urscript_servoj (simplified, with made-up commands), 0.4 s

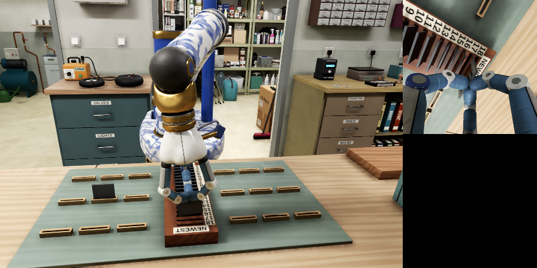R joints -26 46 -51 76 44 73 -26, 620 -1 94, 7 12 -99, 100 -3 7, 2, tips 0 -11 132, 7 4 133, -7 4 132. Torso joints 508. Base. Camera 1072 -52 414, -92 15 -37, 15 99 2
servoj([-0.4554, 0.8079, -0.8890, 1.3294, 0.7651, 1.2802, -0.4593])
rq_move(251)
set_thumb([0.000, -0.011, 0.132])
set_index([0.007, 0.004, 0.133])
set_middle([-0.007, 0.004, 0.132])
set_torso([0.508])
set_base([0.000, 0.000, 0.0000])

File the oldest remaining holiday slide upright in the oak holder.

servoj([-0.4460, 0.8086, -0.8786, 1.3463, 0.7787, 1.2643, -0.4727])
rq_move(255)
set_thumb([0.000, -0.004, 0.128])
set_index([-0.003, -0.002, 0.126])
set_middle([0.002, -0.001, 0.126])
set_base([0.000, 0.000, 0.0002])
